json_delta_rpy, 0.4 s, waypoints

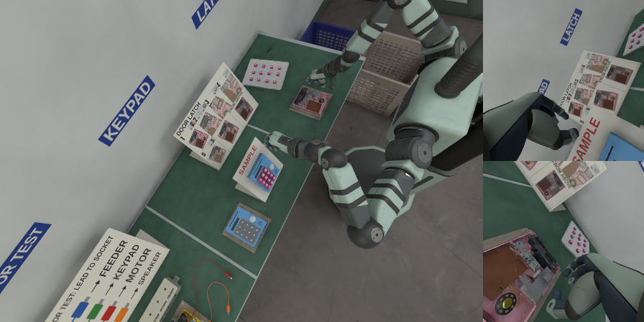R 490 -114 69, -1 -5 -100, 100 1 -2, 15, tips 14 20 90, 14 59 92, 5 36 62, -8 34 55. L 492 353 284, 49 15 -86, -86 20 -46, 11, tips 13 -23 104, 12 -56 105, 5 -36 62, -8 -34 55. Base. Camera 268 663 1093, 33 -24 -91, -86 -48 -19

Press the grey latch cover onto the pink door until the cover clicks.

{"right": {"position": {"x": 13.3, "y": 4.3, "z": -16.2}, "rotation": {"roll": 1.9, "pitch": -0.9, "yaw": -0.5}, "grip": 0.08, "thumb": {"thumb_x": 0.5, "thumb_y": 4.4, "thumb_z": 0.0}, "index": {"index_x": 1.0, "index_y": -8.0, "index_z": 0.1}, "middle": {"middle_x": -0.2, "middle_y": 0.3, "middle_z": -0.4}, "ring": {"ring_x": 0.0, "ring_y": -0.1, "ring_z": -0.2}}, "left": {"position": {"x": 0.1, "y": 0.0, "z": -0.2}, "thumb": {"thumb_x": 0.1, "thumb_y": 0.2, "thumb_z": 0.0}, "index": {"index_x": -0.2, "index_y": 0.2, "index_z": 0.0}, "middle": {"middle_x": -0.1, "middle_y": 0.1, "middle_z": -0.1}, "ring": {"ring_x": 0.0, "ring_y": 0.0, "ring_z": 0.1}}, "base": {"forward": -0.1, "left": 0.0, "turn_left": 0.0}}
